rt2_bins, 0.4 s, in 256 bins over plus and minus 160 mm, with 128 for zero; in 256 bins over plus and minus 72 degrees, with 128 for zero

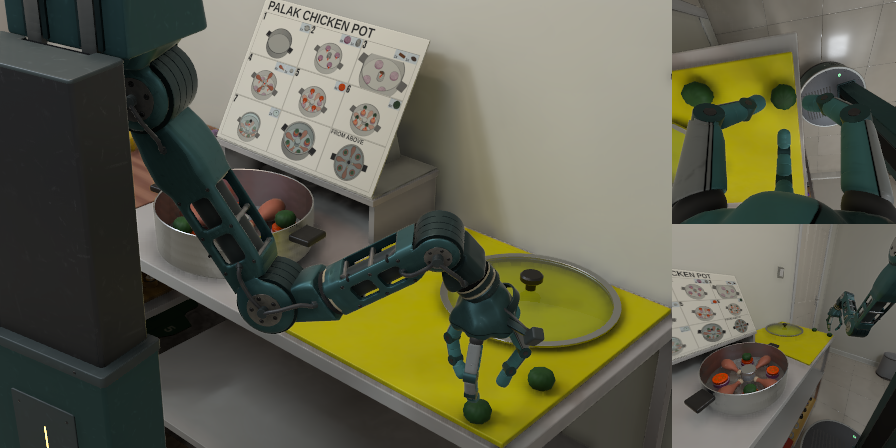R 239 -444 80, 0 0 -100, -65 76 0, 50, tips 0 -34 152, 29 17 152, -29 17 153. Base. Camera -947 -932 978, 76 47 -46, 53 -85 1

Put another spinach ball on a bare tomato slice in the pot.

0 128 127 100 128 128 128 168 128 128 128 128 128 128 128 128 128 128 128 128
